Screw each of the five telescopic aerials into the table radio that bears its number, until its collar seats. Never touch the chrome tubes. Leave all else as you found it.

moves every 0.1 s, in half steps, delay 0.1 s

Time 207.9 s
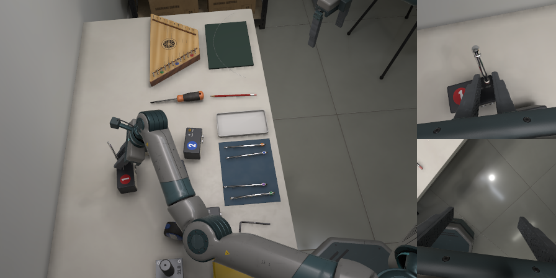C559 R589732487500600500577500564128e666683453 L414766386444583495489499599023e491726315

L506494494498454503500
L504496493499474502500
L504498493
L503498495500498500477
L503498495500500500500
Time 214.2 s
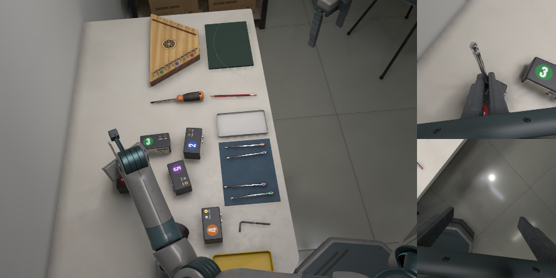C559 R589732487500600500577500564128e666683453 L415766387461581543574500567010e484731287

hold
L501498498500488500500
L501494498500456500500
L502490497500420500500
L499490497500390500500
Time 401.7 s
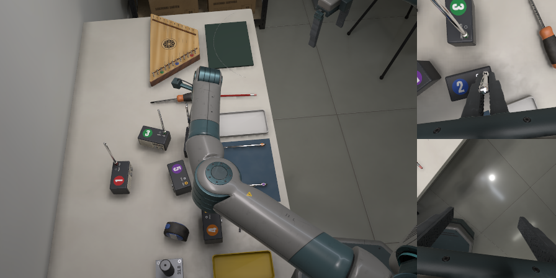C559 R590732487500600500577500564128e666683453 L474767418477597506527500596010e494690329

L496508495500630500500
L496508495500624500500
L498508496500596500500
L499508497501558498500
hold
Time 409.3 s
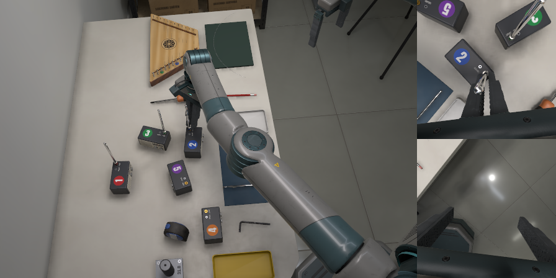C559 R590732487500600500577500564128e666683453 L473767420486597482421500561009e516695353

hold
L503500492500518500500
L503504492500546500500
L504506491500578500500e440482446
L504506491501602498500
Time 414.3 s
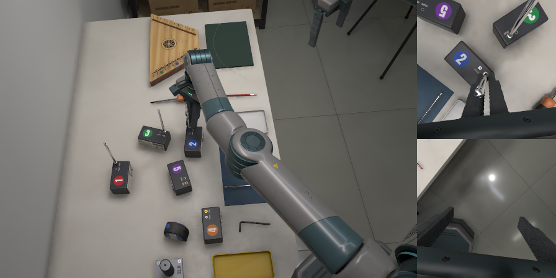C559 R590732487500600500577500564128e666683453 L473767420483597483429500571009e512694350

L503506488501608498500e426476424
L503506488501624498500
L501506488499632497500
L501506488499636497500
L499506490499638497500e446502426
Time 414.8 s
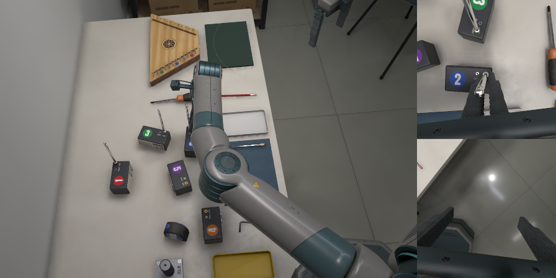C559 R590732487500600500577500564128e665684453 L474767419476597502506500600009e497689333

L498506492498636499500
L497506493500634500500
L497506493500630500500
L496506495500628500500e477528463
L498506496500600500500
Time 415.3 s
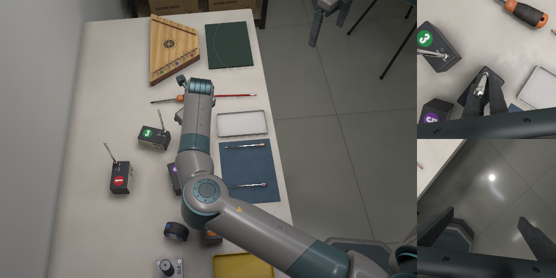C559 R590732487500600500577500564128e666683453 L473767417485597518579500562009e490690321

L499506497500562500500
hold
L503506499
hold
hold
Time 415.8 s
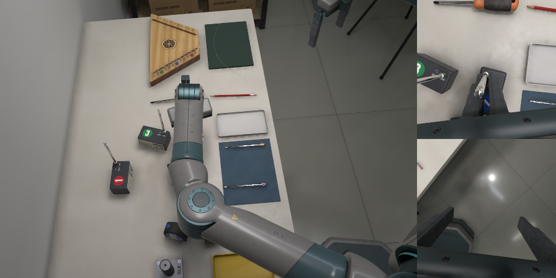C559 R590732487500600500577500564128e666683453 L472767417492597523595500530009e487692317

L503506499498502499513
hold
hold
hold
L502496497500490500500
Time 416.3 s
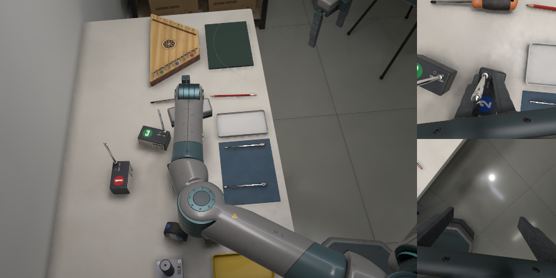C559 R590732487500600500577500564128e666683453 L473768417493597522596500529022e488693318

L503494499500456500500
L504490501500420500500e517482528
L505490503500390500500e525480541
L505492503502376501500e533480555
L503494502502366501500e541488568
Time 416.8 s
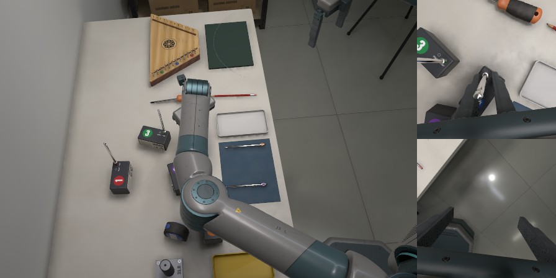C559 R590732487500600500577500564128e666683453 L473767418485597517574500568022e489690321

L503496502499358502500
L502496504499350502500
L502498504499346502500
L501498503499354502500e585524603
L502498501501378503500
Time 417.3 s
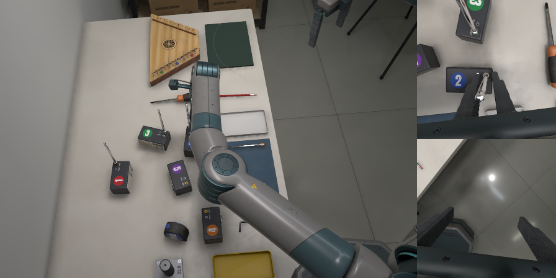C559 R590732487500600500577500564128e666683453 L473767419479597493470500596022e502691340

L501498498501404503500
L499498497499420502500
L499498497500432500500
L502498497500454500500
L503500495
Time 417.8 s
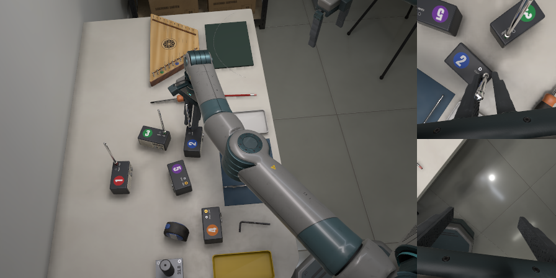C559 R590732487500600500577500564128e666683453 L473767420485597482425501566022e513694351

hold
L502498494501498503478
hold
L503498492
L503498492500502500500
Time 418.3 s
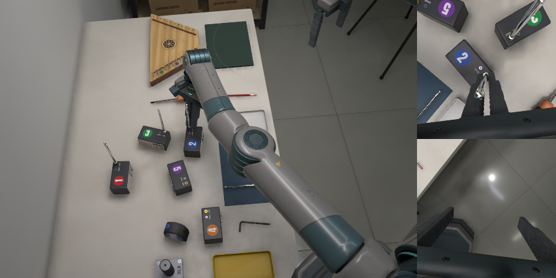C559 R590732487500600500577500564128e666683453 L473767420486597481420500561009e517695354

L503500492500508500500
L503504492500530500500
L504506491500556500500
L504506491501586498500e433482438
L505508489501608498500e427478430
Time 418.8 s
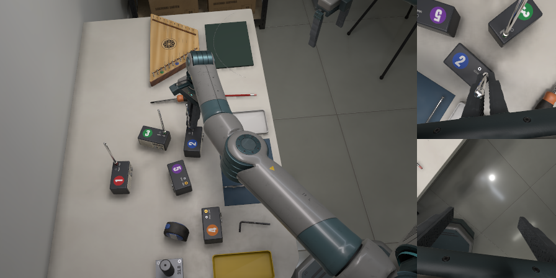C559 R590732487500600500577500564128e666683453 L473767420482597484434500575009e512694350

L503508488499624497500e430480422
L502508489499634497500e433488420
L501508488499638497500e438498420
L499508490498640499500e446504426
L499506490498638499500e453514430
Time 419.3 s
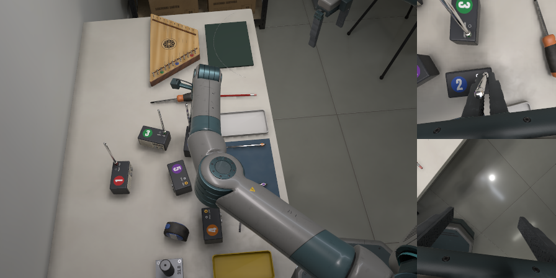C559 R590732487500600500577500564128e666683453 L473767418477597506526500597009e495689330

L498506492498636499500e462518438
L497506493498632499500
L497506493500626500500
L498506496500598500500
L499506497500560500500
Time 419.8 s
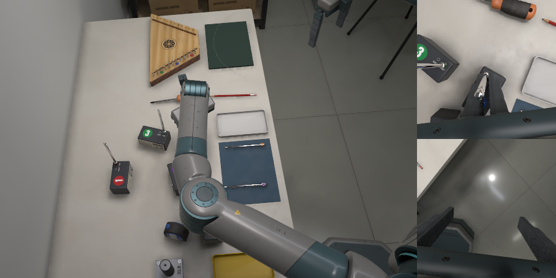C559 R590732487500600500577500564128e666683453 L473767417490597521591500541009e488692318

hold
hold
hold
hold
L504506498500500500513
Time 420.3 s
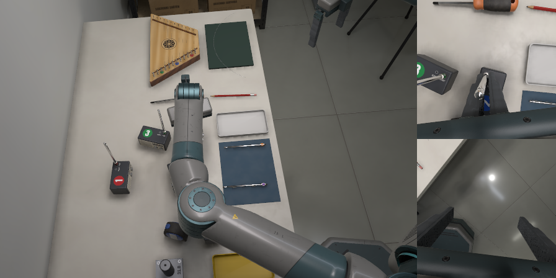C559 R590732487500600500577500564128e666683453 L472767417493597522595500530009e488693318

hold
hold
hold
L501496498500488500500e506496509
L503494499500454500500
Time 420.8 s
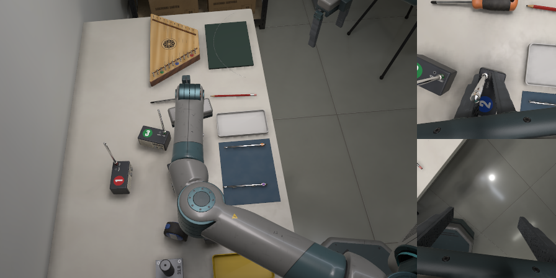C559 R590732487500600500577500564128e666683453 L473768417492597522595500531022e488693318

L503490502500416500500
L505490503500388500500e528478545
L505492503500374500500e537480560
L503496502500364500500
L503496502500356500500
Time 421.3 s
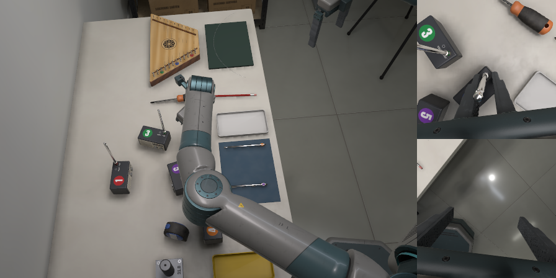C559 R590732487500600500577500564128e666683453 L473767418481597511550500587022e492689326

L502498504499350502500
L501498503499346502500e580518604
L501498503499356502500
L502496501501380503500
L501498498501402503500
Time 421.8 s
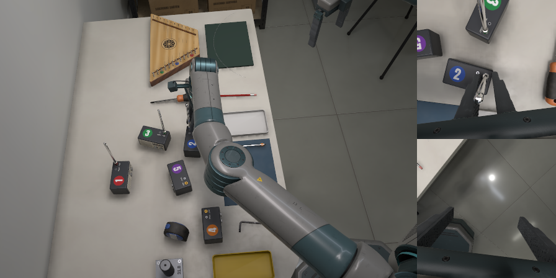C559 R590732487500600500577500564128e666683453 L473767420480597489452500588022e506691344

L501498498499416502500
L499498497499436502500
L502500497499462502500
hold
L503498492501496503478
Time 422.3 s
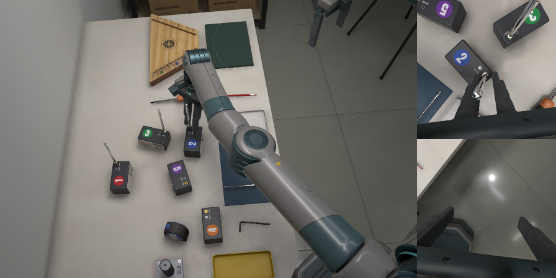C559 R590732487500600500577500564128e666683453 L473767421486597481421500561022e518696355

hold
hold
L503498492500500500500
hold
L503500492500514500500
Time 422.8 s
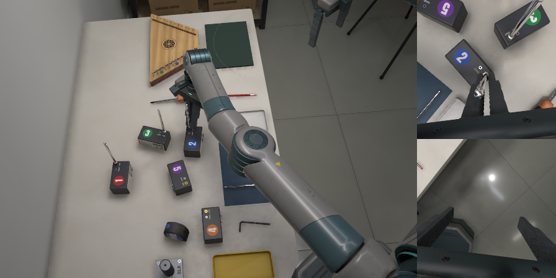C559 R590732487500600500577500564128e666683453 L473767420485597481421500561009e517695354

L504504491500538500500
Re491504499 L504506491501568498500e439482447
L504506491501594498500e429478433
L503506488501614498500e426476424
L502506489499628497500e431482420
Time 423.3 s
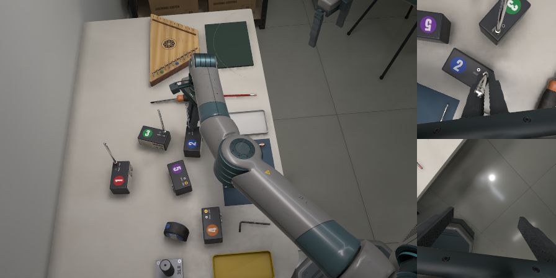C559 R590732487500600500577500564128e666683453 L473767420479597488450500587009e508692346

L502506489499636497500
L499506490499640497500
L499506490499640497500
L498506492500638500500e455514431
L497506493500636500500
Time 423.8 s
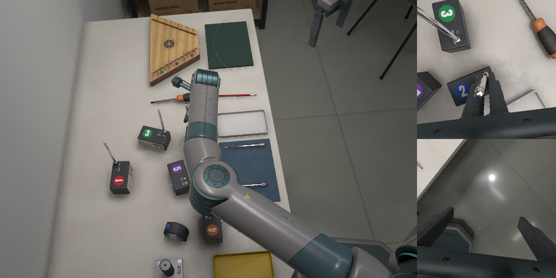C559 R590732487500600500577500564128e666683453 L473767418480597512550500587009e492689326

L496506495500632500500
L498506496500620500500e482524466
L499506497500582500500
L501506498500544500500
L503506499500518500500
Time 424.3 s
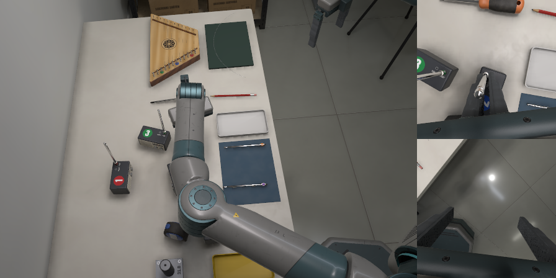C559 R590732487500600500577500564128e666683453 L472767417492597522594500533009e488692318

hold
hold
hold
L504506501498500499513
hold
hold
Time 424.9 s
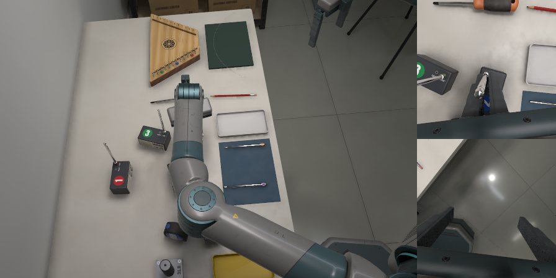C559 R590732487500600500577500564128e666683453 L472767417493597522595500530011e488692318

L501498498
hold
L502494497502476501500
L503492499502440501500
L503490502500408500500e520484535
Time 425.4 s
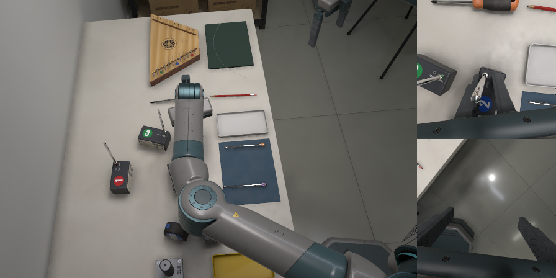C559 R590732487500600500577500564128e666683453 L473768418492597521593500536022e488692319

L505492503500384500500e530480549
L505494503500372500500e539484564
L503496502500362500500
L502496504499354502500
L501498503499348502500
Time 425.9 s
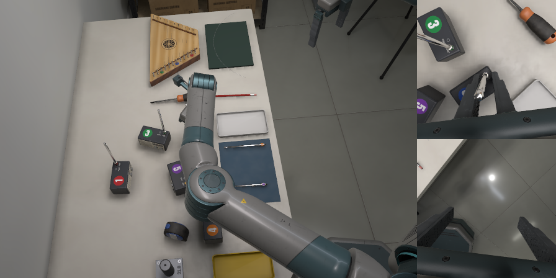C559 R590732487500600500577500564128e666683453 L473767419480597510544500590022e493688327

L501498503499346502500e585522607
L502498501501364503500
L503498499501390503500
L501498498499412502500
L499498497499424502500
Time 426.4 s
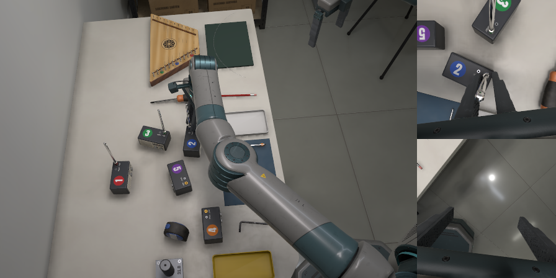C559 R590732487500600500577500564128e666683453 L473767420481597487444500583022e509693347

L499498497499442502500
hold
hold
L503496492502496501478
hold
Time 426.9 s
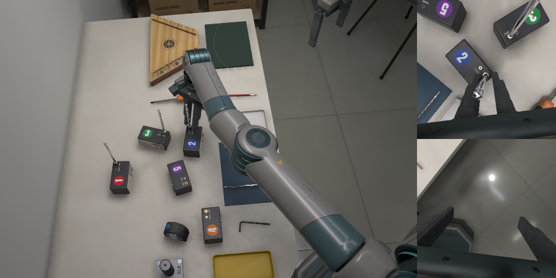C559 R590732487500600500577500564128e666683453 L473767421486597481421500562022e519696355

hold
L503498492500500500500
hold
L503500492500514500500
L506504492500536500500
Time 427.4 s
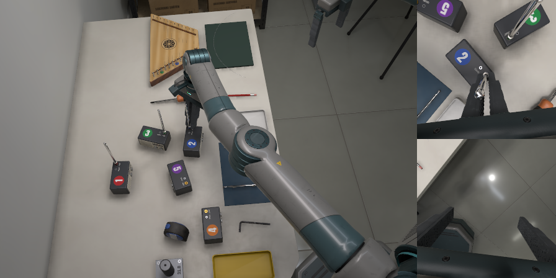C559 R590732487500600500577500564128e666683453 L473767421486597482421500561009e518696355

Re491500499 L504506491500562500500e442482449
L505506489501588498500e430476436
L505506489501610498500e426476424
R499498497 L503506488499626497500e428484421
L503506488498636499500e433490420
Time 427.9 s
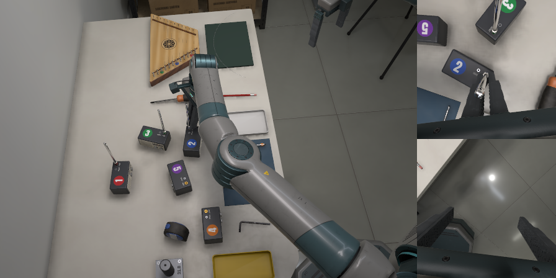C559 R590732487500600500577500564128e666683453 L473767420478597490455499589009e506691343

L502506489498640499500e440500421
L501506488498640499500e446508423
L499506490499640497500e453514433
L498506492498636499500e463516440
L497506493498632499500
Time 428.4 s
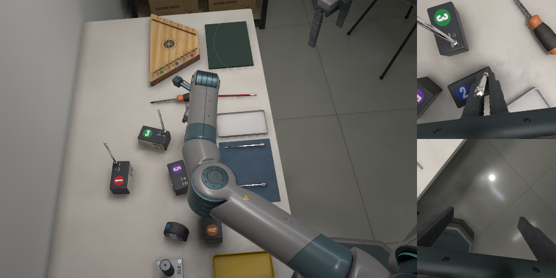C559 R590732487500600500577500564128e666683453 L473767418481597514557500582009e491689323

L499506494500622500500
L501506496500588500500
hold
hold
hold
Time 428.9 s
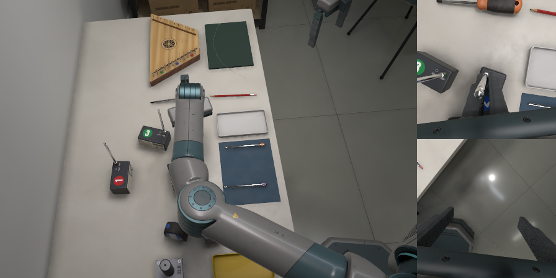C559 R589732487500600500577500564128e666683453 L472767418492597523595500532009e488692318

hold
hold
L504506498499502497513
hold
L503506499498500499500
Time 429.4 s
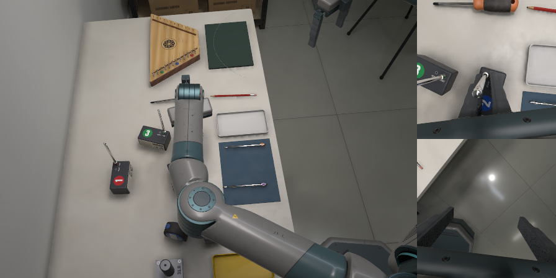C559 R590732487500600500577500564128e666683453 L473768418493597523596500530022e488693318

hold
L501494498500480500500
L503492499500444500500e512488525
L504490501500410500500e520478535
L505490503500386500500e529480553
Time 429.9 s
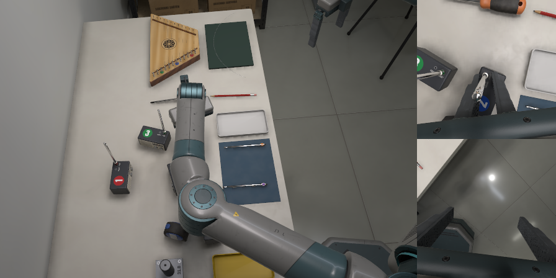C559 R589732487500600500577500564128e666683453 L473767418488597520585500552022e489691320

L505494503500372500500e538484562
L503496502500362500500
L503496502499354502500
L501498503499348502500
L501498503499344502500e585524607
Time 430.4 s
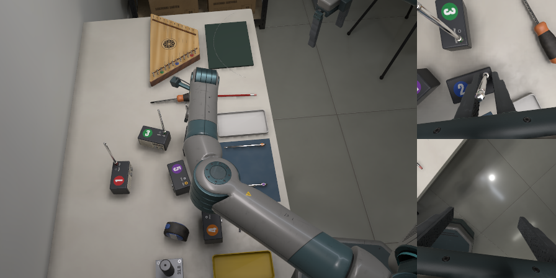C559 R590732487500600500577500564128e666683453 L473767419478597504516500599022e495688330

L501498503499360502500
L502498501501388503500
L501498498501414503500
L499498497501428503500
L501498496499442502500
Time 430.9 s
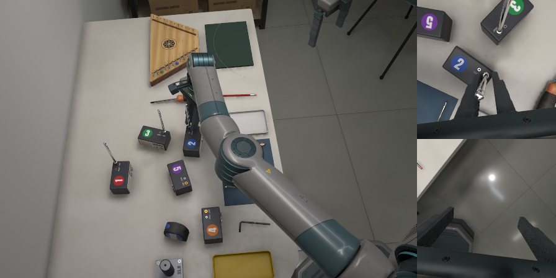C559 R590732487500600500577500564128e666683453 L473767420482597485436500577022e509693347

L502498497500462500500
hold
L503498492
L503498492499498502478
hold
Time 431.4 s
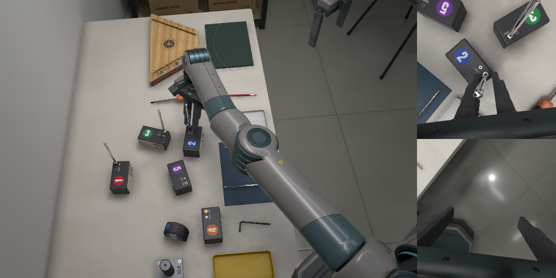C559 R590732487500600500577500564128e666683453 L473767421486597482421500561021e519696355

hold
hold
L504500491502508501500
L504502491503528499500
L505506489501550498500e437482446
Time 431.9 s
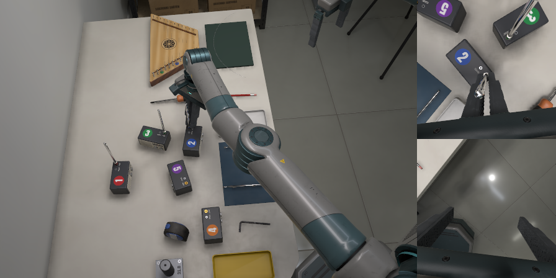C559 R590732487500600500577500564128e666683453 L473767421485597481422500563009e520696356

L505508489501576498500e430480439
L506508487499598497500e430476432
L504508486499618497500e426478420
L504508486499632497500
L502508487498640499500
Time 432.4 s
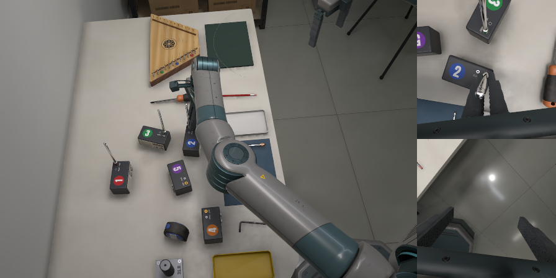C559 R590732487500600500577500564128e666683453 L473767420476597496482499598009e501689338

L502506487498642499500
L501506488498642499500e450510428
L501506488498640499500e458512436
L499506490498634499500e468520447
L498506492498630499500e477528463
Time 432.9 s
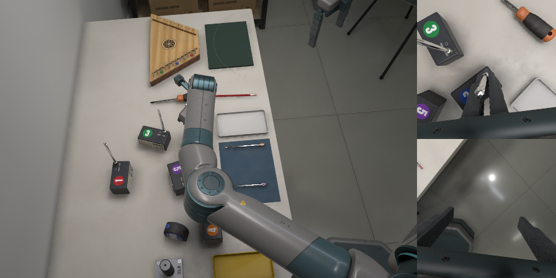C559 R590732487500600500577500564128e666683453 L473767419483597518572500569009e490689322

L498506492498602499500
L500506493498564499500
hold
L503506495
hold
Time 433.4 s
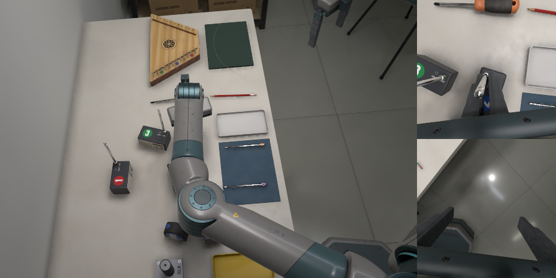C559 R590732487500600500577500564128e666683453 L472767418493597523595500530009e488692318

hold
L505506496498500499513
hold
hold
hold
L501496498500492500500
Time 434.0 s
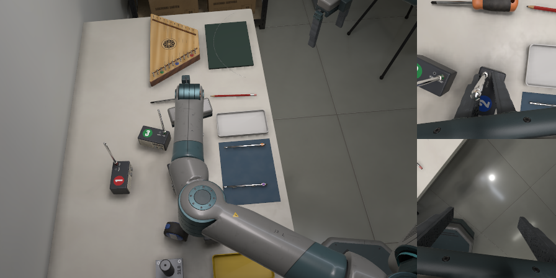C559 R590732487500600500577500564128e666683453 L473768418493597522595500530022e488692318

L503494499500458500500
L503490502500422500500e518484531
L505490503500392500500e527480547
L505492503500376500500e535484559
L503496502499366502500e546488572
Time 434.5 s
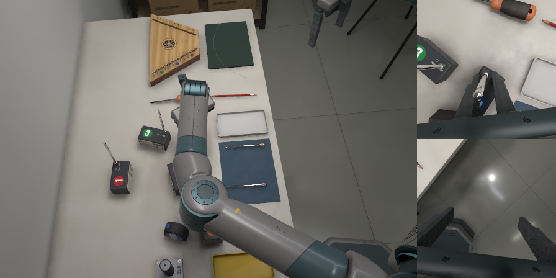C559 R590732487500600500577500564128e666683453 L473767418486597519580500561022e490690321

L502496504499358502500
L501498503499352502500
L501498503501348503500
L502498501501358503500
L502498501501380503500e581524590
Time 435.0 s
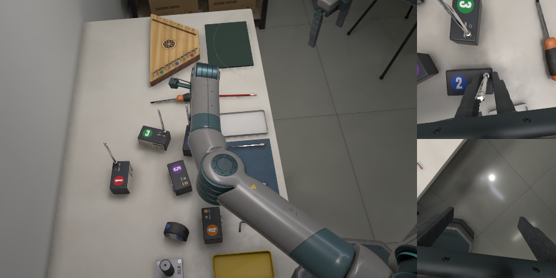C559 R590732487500600500577500564128e666683453 L473767420478597498492500600022e500689337

L501498498499402502500
L500498500499416502500
L501496498500438500500
L502498497502462501500
hold
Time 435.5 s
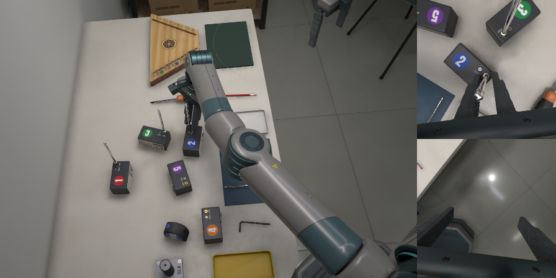C559 R590732487500600500577500564128e666683453 L473767421484597483428501570022e515694353

L501500491501496503478
hold
hold
L503498492500500500500
hold
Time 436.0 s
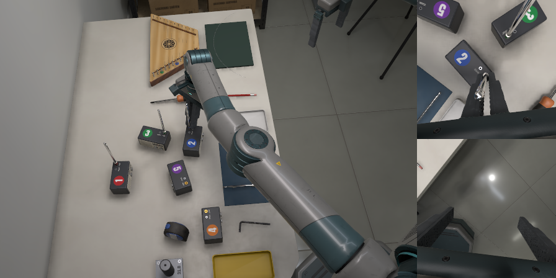C559 R590732487500600500577500564128e666683453 L473767421485597482424500564010e517695354

L503500492500518500500
L503504492500542500500
L504506491500570500500
L504506491501594498500e432480436
L505506489499614497500e431480427
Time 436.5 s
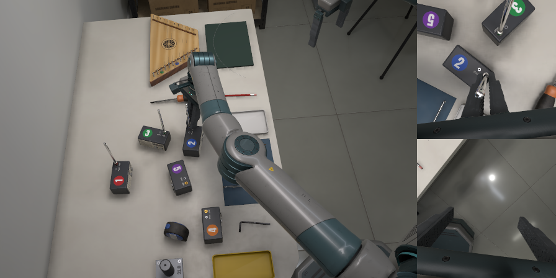C559 R590732487500600500577500564128e666683453 L473767420479597488448499585010e508691346

L503506488499628497500e431484423
L502506489498634499500e437496422
L502506489498636499500e443504423
L499506490498638499500e451510433
L499506490498638499500e458516441
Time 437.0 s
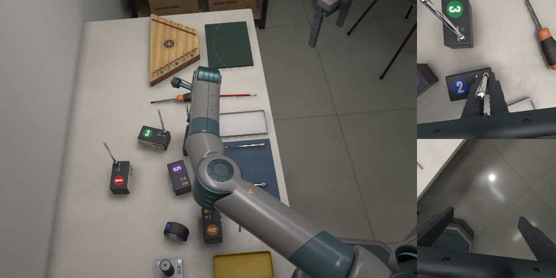C559 R590732487500600500577500564128e666683453 L473767419477597507528499596010e496688332

L498506492498634499500e467522449
L497506493498628499500
L499506494498610499500
L501506496497574501500
hold
